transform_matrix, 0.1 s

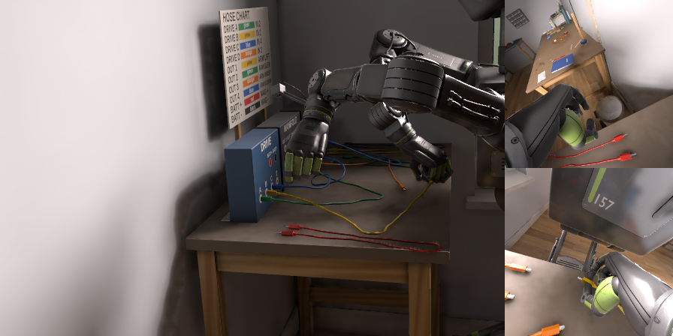R 199 -12 31, -5 -17 -98, -97 23 0, 0, tips 18 36 106, 20 57 108, 7 45 63, -10 43 56, -22 42 51. L 469 345 138, 23 -1 -97, 0 -100 1, 9, tips 17 -30 107, 18 -64 108, 6 -43 74, -10 -40 66, -21 -40 60. Base. Camera 136 1535 504, 32 -91 -26, -95 -31 -7
right matrix: -0.228 -0.973 -0.046 0.199 -0.957 0.232 -0.175 -0.012 0.181 0.004 -0.984 0.031; gripper: 0.000; thumb: 0.018 0.036 0.106; index: 0.020 0.057 0.108; middle: 0.007 0.045 0.063; ring: -0.010 0.043 0.056; little: -0.022 0.042 0.051
left matrix: 0.972 0.001 0.235 0.469 0.002 -1.000 -0.005 0.345 0.235 0.006 -0.972 0.138; gripper: 0.009; thumb: 0.017 -0.030 0.107; index: 0.018 -0.064 0.108; middle: 0.006 -0.043 0.074; ring: -0.010 -0.040 0.066; little: -0.021 -0.040 0.060
base: 0.000 0.000 0.000

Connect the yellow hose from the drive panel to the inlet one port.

right matrix: -0.017 -1.000 0.004 0.219 -0.984 0.016 -0.180 -0.016 0.180 -0.007 -0.984 0.051; gripper: 0.001; thumb: 0.020 0.049 0.098; index: 0.021 0.043 0.099; little: -0.021 0.042 0.051
left matrix: 0.972 0.002 0.236 0.469 0.003 -1.000 -0.002 0.364 0.236 0.003 -0.972 0.137; index: 0.017 -0.064 0.108; ring: -0.010 -0.040 0.065
